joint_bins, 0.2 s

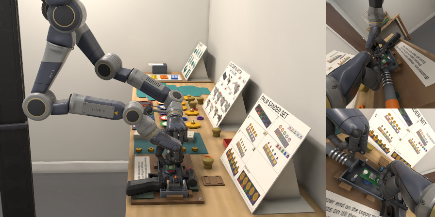R joints 17 -16 0 97 1 -39 -2, 398 -285 37, 8 -2 -100, 96 -26 8, 0, tips 17 40 106, 19 51 108, 7 44 73, -10 40 65, -21 39 59. L joints -24 45 -16 17 81 -65 -110, 438 -176 45, -10 -37 -92, 24 89 -39, 0, tips 21 -44 80, 17 -51 125, 6 -44 74, -10 -40 66, -22 -39 59. Torso joints 797. Base. Camera -35 -1525 614, 30 92 -27, 95 -30 1

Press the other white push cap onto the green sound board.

128 129 128 125 129 130 127 0 128 128 128 128 128 128 128 128 127 128 128 127 128 127 127 128 128 128 127 128 128 128 0 128 128 128 128 128 128 128 128 128 128 128 128 128 128 128 128 128 128 128
